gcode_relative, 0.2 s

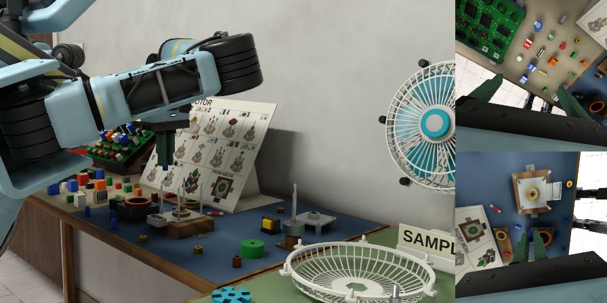R 444 -68 145, 0 0 -100, -99 -14 0, 11. L 402 333 171, 0 0 -100, 35 -94 0, 110. Base. Camera -241 -1059 371, 65 74 -17, 75 -66 1

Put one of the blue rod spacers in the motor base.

T1 G91 G1 X13.1 Y-30.1 Z1.1 A0.0 B0.0 C0.0 S0.4
